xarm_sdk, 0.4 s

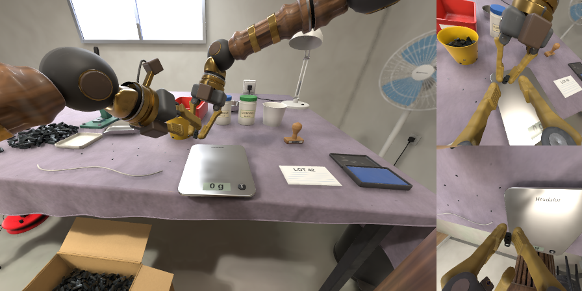R 505 -269 864, -7 44 -89, -84 -51 -19, 11. L 481 -225 901, 28 -78 -56, -72 -56 42, 36. Camera 159 -58 1043, 68 -56 -48, -63 -77 1
right.set_servo_cartesian([505.0, -269.3, 864.1, -168.2, 23.9, -54.2])
right.set_gripper_position(95)
left.set_servo_cartesian([481.1, -225.5, 901.3, 142.7, -45.6, -23.7])
left.set_gripper_position(306)

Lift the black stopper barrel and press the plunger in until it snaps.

right.set_servo_cartesian([505.4, -262.8, 874.2, -168.2, 23.9, -54.2])
right.set_gripper_position(0)
left.set_servo_cartesian([483.8, -214.2, 897.6, 124.6, -31.5, -9.2])
